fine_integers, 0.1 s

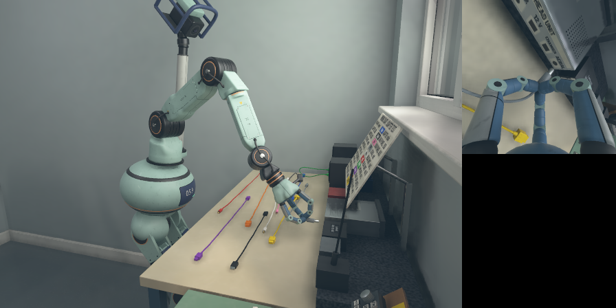R 602 -220 53, 63 -6 -77, 31 -90 32, 1, tips 0 -9 133, 6 3 130, -7 6 133. Base. Camera 692 -1206 487, -32 92 -21, 95 32 -3
60210,-21974,5344,27119,5978,9468,93,0,-892,13303,607,343,13005,-739,598,13329,0,0,0

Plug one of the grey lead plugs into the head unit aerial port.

60662,-21803,5138,26918,5921,9890,0,0,-387,12965,325,171,12852,-33,9,12704,14,5,-3
